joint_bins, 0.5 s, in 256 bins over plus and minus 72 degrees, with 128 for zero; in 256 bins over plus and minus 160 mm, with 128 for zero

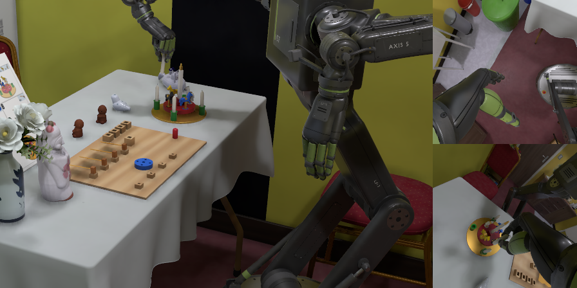R joints 98 75 -121 65 -64 105 21, 309 -549 922, -1 2 -100, -82 57 2, 0, tips 16 39 124, 16 59 125, 7 45 63, -10 43 56, -22 41 51. L joints 65 132 -69 136 101 -77 41, 141 429 1030, -47 -32 -83, -68 -47 56, 96, tips 15 12 123, 21 -106 124, 4 -106 125, -13 -107 122, -28 -104 102. Torso joints 452. Base. Camera 721 1685 1635, -24 -88 -41, -97 24 6

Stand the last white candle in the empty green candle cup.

121 142 125 140 112 119 109 0 128 128 128 128 128 128 128 128 128 128 128 128 128 128 128 128 128 128 128 128 128 128 255 128 128 128 128 128 128 128 128 128 128 128 128 128 128 128 128 128 128 128
